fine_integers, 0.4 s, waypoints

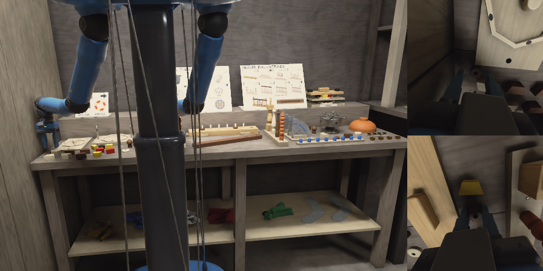R 491 24 22, 0 0 -100, 1 -100 0, 29. L 424 610 44, 0 0 -100, -8 -100 0, 47. Base. Camera -1051 -72 478, 96 -8 -27, -9 -100 -3
49068,2428,2155,-31371,-170,-35,2884,42374,61026,4412,-31386,1225,23,4678,0,0,0

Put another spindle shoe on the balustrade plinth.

49666,-678,17201,-30572,-191,-2404,112,42362,61024,4436,-31384,1226,19,4678,4,-4,1
